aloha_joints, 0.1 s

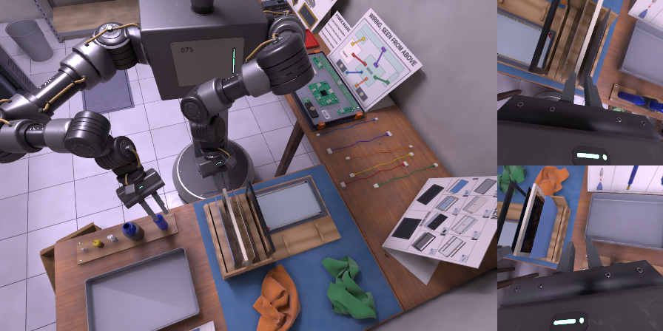R joints 85 50 -74 130 -75 -26 -42, 535 -217 244, 57 30 -76, 46 -89 0, 22. L joints 119 -16 -115 110 -70 -6 47, 476 -25 213, 49 9 -87, 23 -97 3, 17. Torso joints 753. Base. Camera 798 -79 977, -44 18 -88, 23 97 8
[2.076, -0.272, -2.012, 1.928, -1.229, -0.106, 0.827, 0.15, 1.482, 0.869, -1.292, 2.276, -1.313, -0.453, -0.741, 0.20, 0.753, 0.000, 0.000, 0.000]

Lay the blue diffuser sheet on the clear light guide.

[2.054, -0.318, -2.039, 1.897, -1.212, -0.173, 0.733, 0.15, 1.483, 0.868, -1.292, 2.277, -1.314, -0.454, -0.740, 0.20, 0.754, 0.000, 0.000, 0.000]
